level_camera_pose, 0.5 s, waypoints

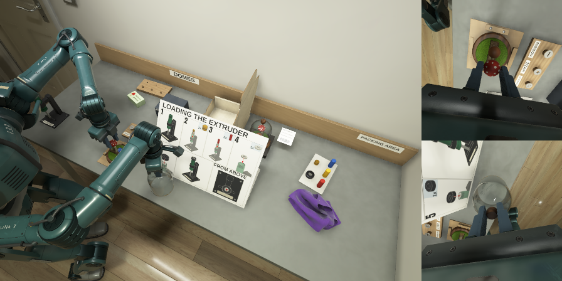R -182 783 452, -2 100 1, 14 1 -99, 20. L -394 832 612, 1 100 0, 45 0 90, 32. Base. Camera 939, 0 80 60, 100 0 0
R455696363498600501514501401020 L402708403501600500545500590032 B500500500

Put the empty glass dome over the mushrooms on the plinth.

R455696363498600501514501401000 L402708403501600500545500590047
